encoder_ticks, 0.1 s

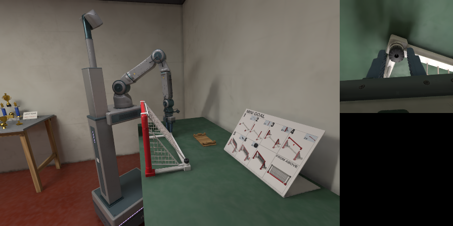R joints 52 51 -3 126 36 4 101, 277 -303 58, 0 0 -100, -18 -98 0, 37. Torso joints 608. Base. Camera -549 -1131 492, 69 68 -24, 69 -72 -4
2636,2626,2014,3486,2453,2090,3198,37,608,0,0,2048

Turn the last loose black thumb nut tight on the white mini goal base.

2635,2626,2014,3486,2456,2090,3201,0,608,0,0,2048
